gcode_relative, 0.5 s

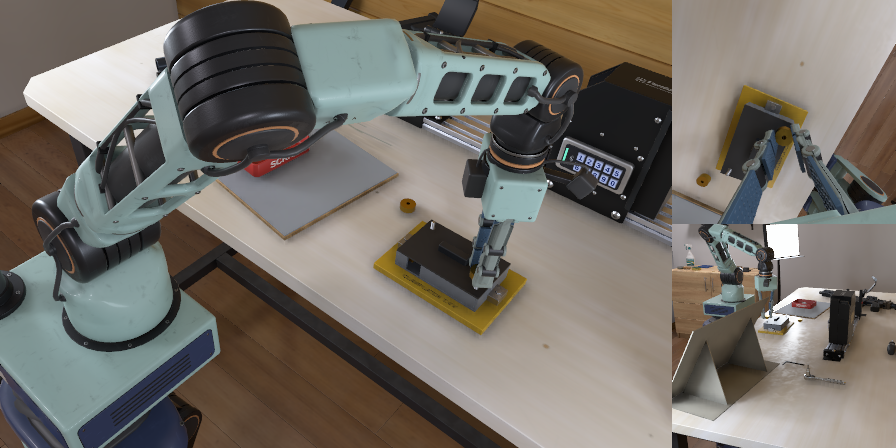R 380 -327 91, 0 1 -100, -78 -62 -1, 24. Base. Camera -205 -543 697, 57 46 -68, 65 -76 4

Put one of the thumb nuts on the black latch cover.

G91 G1 X0.2 Y0.0 Z-2.8 A0.0 B0.0 C0.0 S0.3
